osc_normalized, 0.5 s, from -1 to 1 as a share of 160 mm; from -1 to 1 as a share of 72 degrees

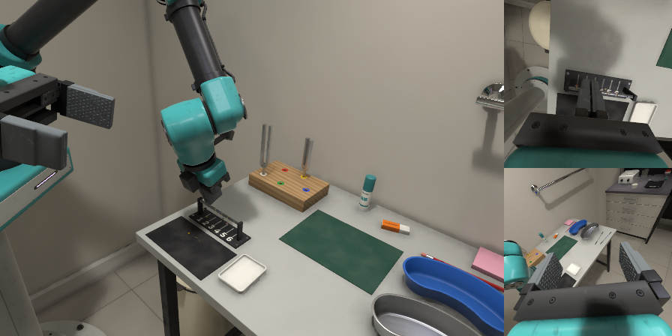R 495 -224 339, 97 4 -23, 5 -100 0, 94. L 573 80 72, 20 28 -94, 81 -58 0, 1. Camera 700 -536 480, -6 88 -47, 99 10 6

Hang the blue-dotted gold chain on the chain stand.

[0.000, 0.000, 0.000, 0.000, 0.000, 0.000, -1.00, 0.068, 0.079, -0.058, 0.000, 0.000, 0.000, 0.90]
